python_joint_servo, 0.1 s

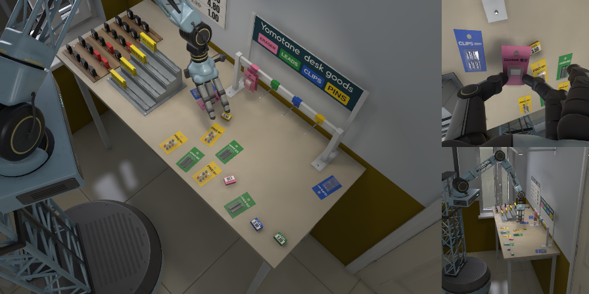R joints -45 57 -24 106 16 26 98, 640 208 925, 4 -24 -97, 12 -96 24, 27, tips 0 -27 175, 30 107 169, 0 24 178, -30 107 171. Torso joints 705. Base. Camera 303 -620 2087, 23 45 -86, 92 -39 4
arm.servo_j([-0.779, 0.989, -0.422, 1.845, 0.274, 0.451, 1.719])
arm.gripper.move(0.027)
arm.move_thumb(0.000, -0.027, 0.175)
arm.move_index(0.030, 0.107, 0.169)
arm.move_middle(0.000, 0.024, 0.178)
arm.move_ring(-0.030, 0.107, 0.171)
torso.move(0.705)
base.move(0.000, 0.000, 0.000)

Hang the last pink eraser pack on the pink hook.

arm.servo_j([-0.944, 1.002, -0.532, 1.920, 0.127, 0.341, 1.916])
arm.gripper.move(0.012)
arm.move_thumb(0.000, -0.019, 0.173)
arm.move_index(0.030, 0.099, 0.174)
arm.move_middle(0.000, 0.012, 0.174)
arm.move_ring(-0.030, 0.102, 0.174)
torso.move(0.706)
